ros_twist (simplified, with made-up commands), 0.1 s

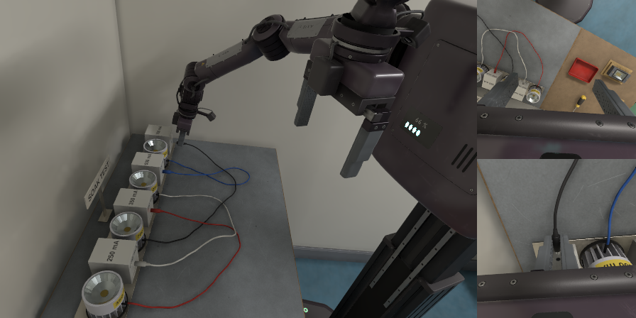R 362 -698 50, 15 -6 -99, 35 94 0, 10. L 306 -48 502, 0 0 -100, 0 100 0, 110. Base. Camera 564 217 719, -35 -71 -61, -93 35 13

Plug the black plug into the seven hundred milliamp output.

right_twist: {linear: {x: -0.004, y: 0.001, z: 0.003}, angular: {x: 0.00, y: 0.00, z: 0.00}}
right_gripper: {position: 0.000}
left_twist: {linear: {x: -0.006, y: 0.002, z: 0.001}, angular: {x: 0.00, y: 0.00, z: 0.00}}
left_gripper: {position: 0.110}
cmd_vel: {linear: {x: 0.000, y: 0.000}, angular: {z: 0.00}}
